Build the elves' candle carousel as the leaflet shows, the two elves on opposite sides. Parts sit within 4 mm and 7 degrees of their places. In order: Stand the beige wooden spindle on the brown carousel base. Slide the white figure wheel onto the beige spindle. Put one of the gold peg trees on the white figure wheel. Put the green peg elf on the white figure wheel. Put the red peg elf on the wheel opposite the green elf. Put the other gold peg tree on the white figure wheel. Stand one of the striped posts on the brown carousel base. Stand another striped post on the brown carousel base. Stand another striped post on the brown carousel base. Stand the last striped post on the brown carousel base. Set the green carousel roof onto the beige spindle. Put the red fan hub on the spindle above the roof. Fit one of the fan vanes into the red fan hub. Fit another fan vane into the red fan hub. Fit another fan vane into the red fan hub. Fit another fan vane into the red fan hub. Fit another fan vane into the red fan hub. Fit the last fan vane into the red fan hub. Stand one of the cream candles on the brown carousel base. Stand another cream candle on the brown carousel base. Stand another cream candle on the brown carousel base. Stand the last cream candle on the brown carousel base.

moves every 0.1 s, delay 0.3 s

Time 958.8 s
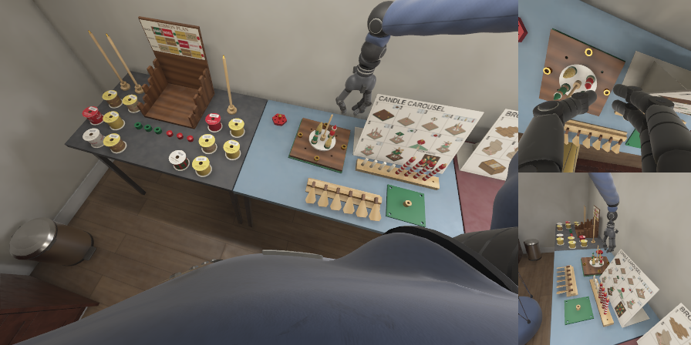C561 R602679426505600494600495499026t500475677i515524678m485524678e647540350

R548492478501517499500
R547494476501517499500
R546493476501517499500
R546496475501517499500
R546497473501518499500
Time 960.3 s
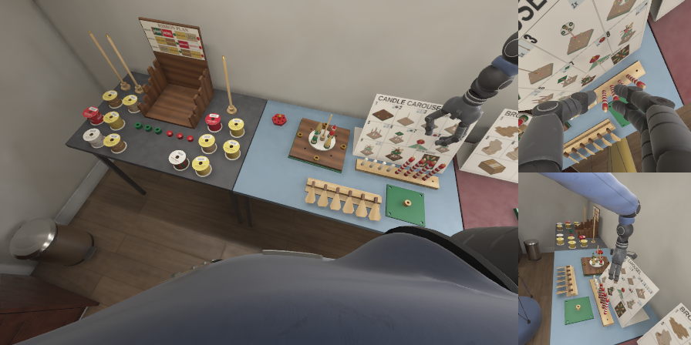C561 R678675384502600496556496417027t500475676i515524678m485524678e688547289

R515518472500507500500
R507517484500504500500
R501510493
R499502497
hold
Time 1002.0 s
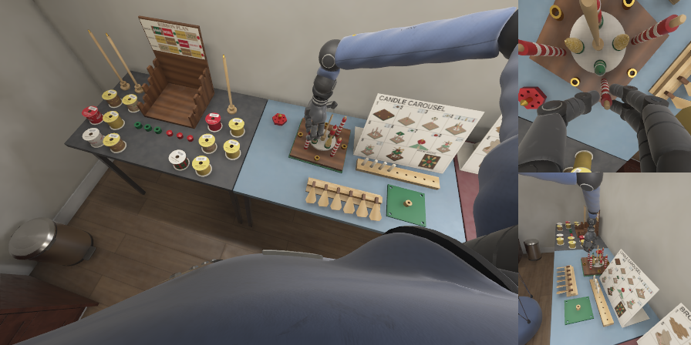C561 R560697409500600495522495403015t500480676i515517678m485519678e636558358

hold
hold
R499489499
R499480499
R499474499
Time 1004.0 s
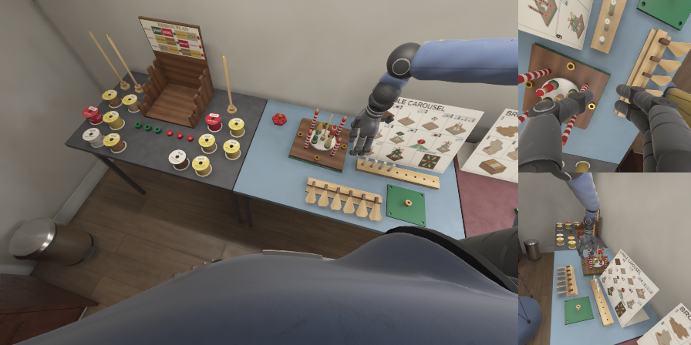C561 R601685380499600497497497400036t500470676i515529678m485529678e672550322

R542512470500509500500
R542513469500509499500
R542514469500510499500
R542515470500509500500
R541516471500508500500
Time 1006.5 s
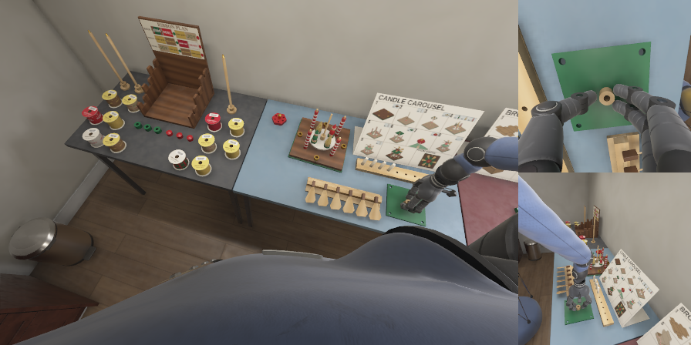C561 R662725336499600497453496412027t500475675i515524677m485525677e692556272

Rt500501501i500498501m500498501
Rt500502501i500497501m500497501
Rt500496502i500502501m500497501
Rm500495500
Rm500495500
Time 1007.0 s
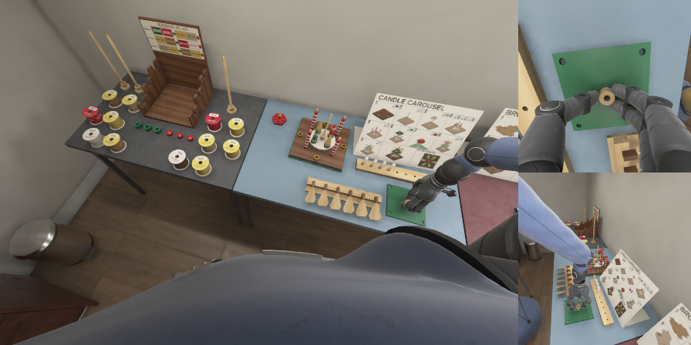C561 R662724336499600497453497412019t500479675i515521678m485520678e692556272

Rt500501500i500499500m500499500
Rt500507498i500494498m500496498
Rt500509497i500492498m500495498
Rt500508497i500493498m500494498
R499494499t500508497i500493498m500494498
R499489499t500510496i500492497m500493497
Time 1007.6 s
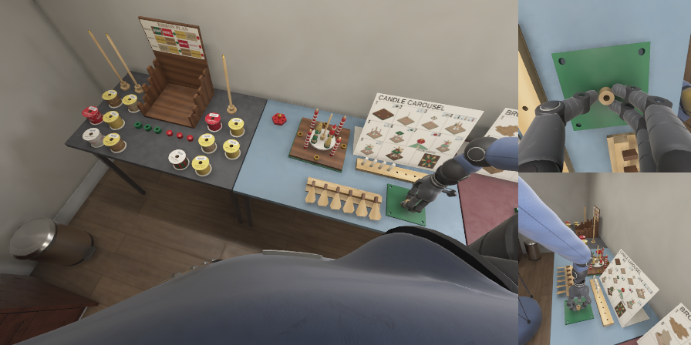C561 R662724336499600497453497412017t500479676i515521678m485517678e693556272

R499486499
R499486499t500510496i500491497
R499491499t500512496i500489497m500492498
Rt500514495i500488496m500491497
Rt500515494i500487495m500490496
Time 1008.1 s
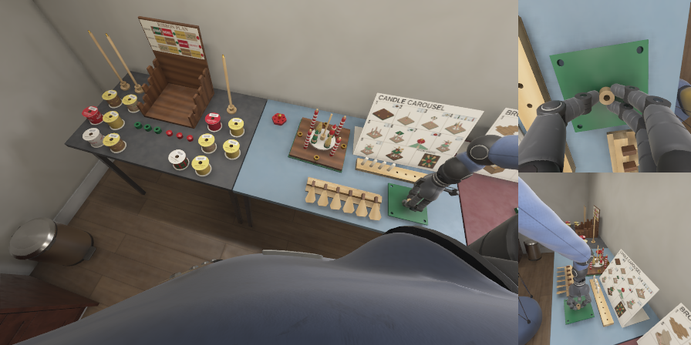C561 R662721336499600497453497412013t500481675i515519678m485514677e693556269

R500498499
hold
hold
R497487500
R494475503
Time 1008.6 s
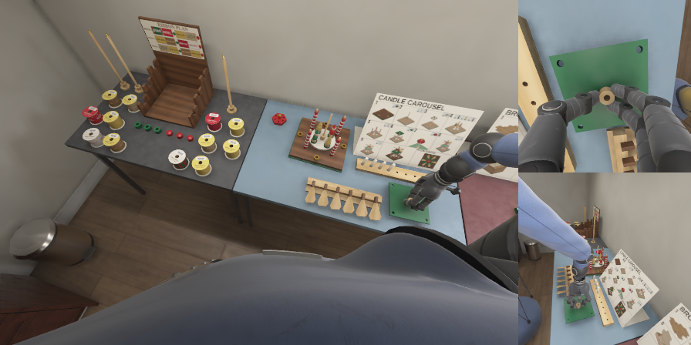C561 R662720336499600497453497412012t500482676i515519678m485514677e693555268

R488465510
R480459518500501500500
R474460525
R470463529
R467467531499501500500
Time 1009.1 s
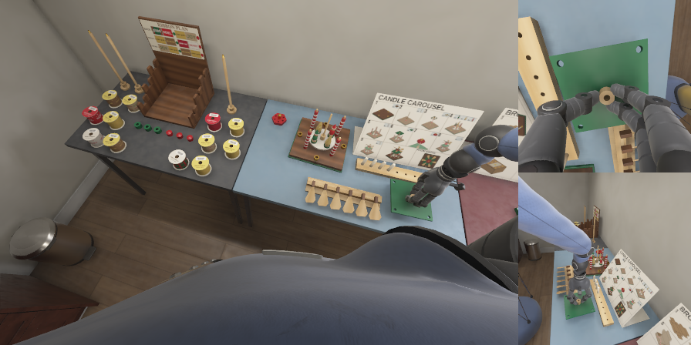C561 R659711338499600497453497412012t500482676i515518678m485514677e694553265

R467469532e494499533
R465471532499501500500e492497536
R464472533e490497538
R464475532499501500500
R464475534499502500500
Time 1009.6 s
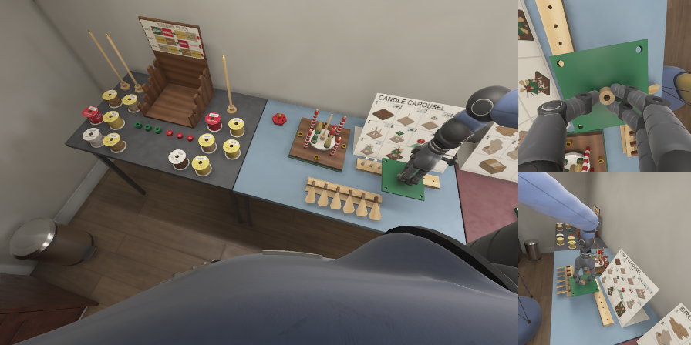C561 R644692354499600497452497413012t500482676i515518678m485514677e692553275

R464476534
R463477534500501500500
R463478535500501500500e481495542
R462479535500501501500e479493543
R462480535500501500500e477494543
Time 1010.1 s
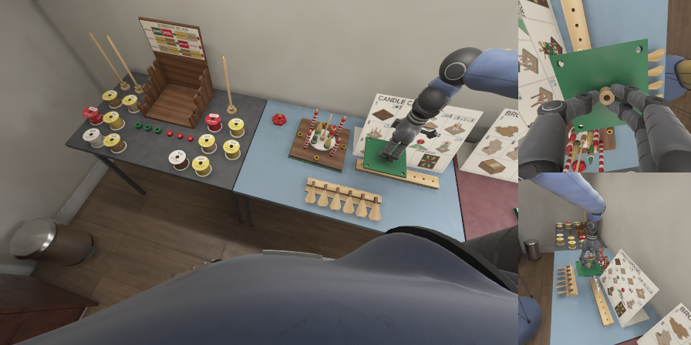C561 R626679373499600496450496414012t500482676i515518678m485514677e686552296

R463482534500502500500e476495541
R462482536e474493541
R462483535500501500500
R461486535500501500500e466478543
R462488536e462474543
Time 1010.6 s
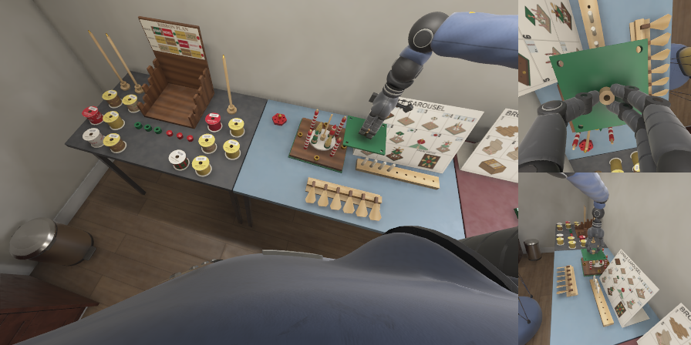C561 R606669392498600496447495415012t500482676i515518678m485514677e674549319

R464492536e464486538
R468501529500501500500e468499532
R478508520e476505523
R488513510
R496510502
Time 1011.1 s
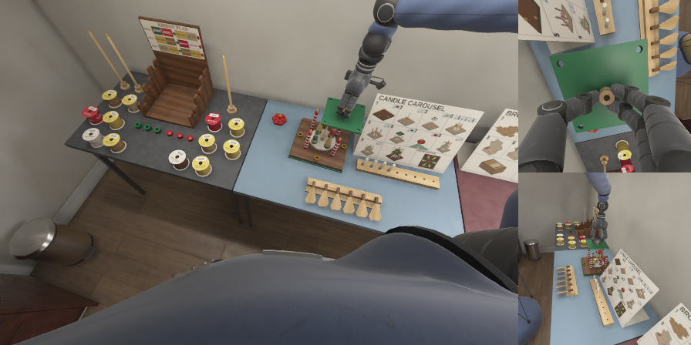C561 R588663411498600495446495416012t500482676i515518678m485514677e656540342

R498501499
R499498498
hold
hold
R499501499i500486495m500491497
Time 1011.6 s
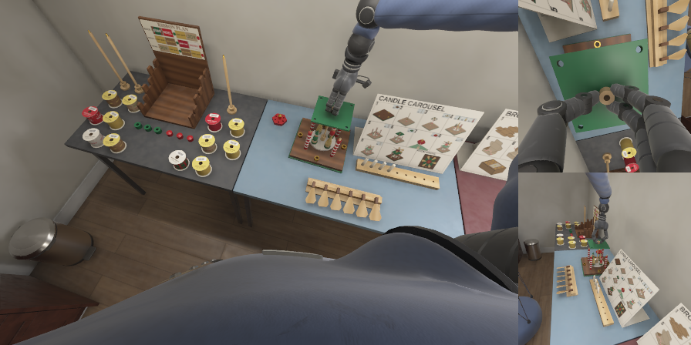C561 R580668419498600495445494416012t500482676i515518678m485514677e649542348

R499503499501501499500
hold
hold
hold
R499501498
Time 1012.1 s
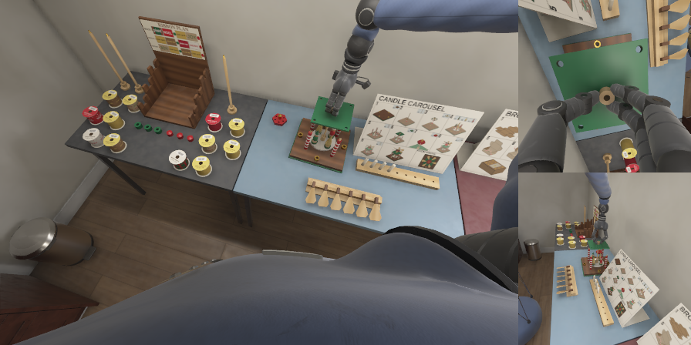C561 R580670419499600496445495417012t500482676i515518678m485514677e649542348

R499504498
hold
hold
hold
hold
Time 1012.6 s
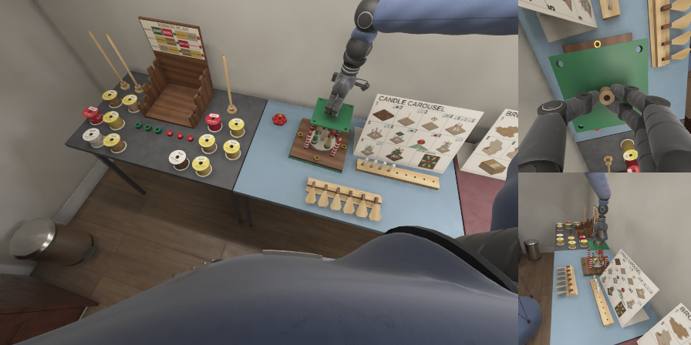C561 R580671419499600496445496417012t500482676i515518678m485514677e649543349

R498505499500500501500
R499512499500500502500
R499517499
R500518499
R499518498
R499513499
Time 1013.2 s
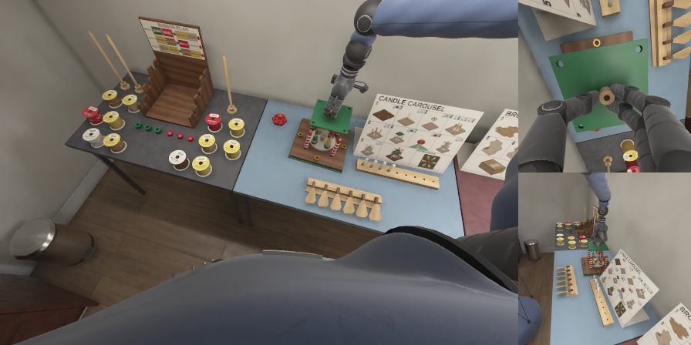C561 R580674419497600496445495417012t500482676i515518678m485514677e649545349

R499507498
hold
hold
hold
hold
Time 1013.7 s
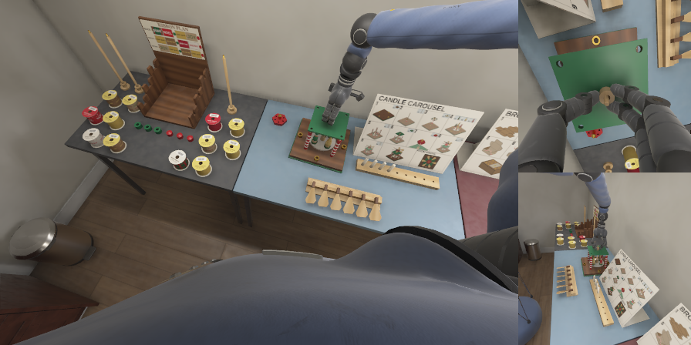C561 R580683418497600495445495417012t500482676i515518678m485514677e648550349

R499500500
R500502501
R500503500
R499503499
hold
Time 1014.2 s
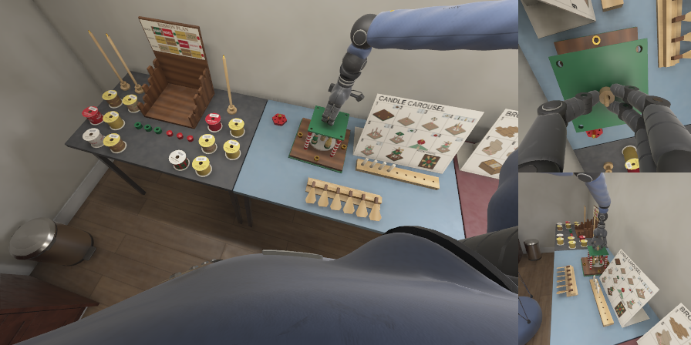C561 R580684419497600496445495417012t500482676i515518678m485514677e648550350

hold
hold
R500504499
R500509499t500511496i500489496m500493498
R499507498t500504499i500496499m500498499
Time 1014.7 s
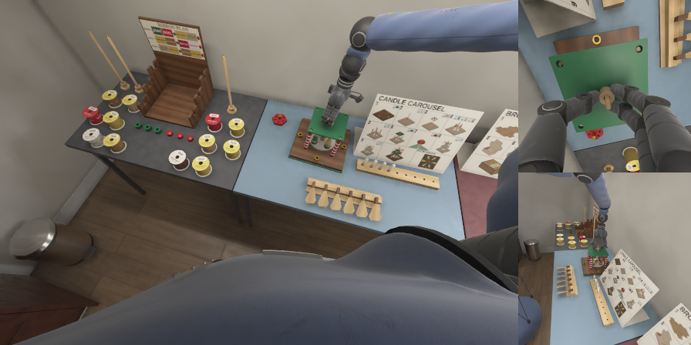C561 R580685419497600496445495417012t500482676i515518678m485514677e647551350

Rt500499500i500501500m500501500e497501503
Rt500498500i500502500m500502500
Rt500496500i500503500m500503500
Rt500496500i500504500m500504500
Rt500493501i500506500m500510500
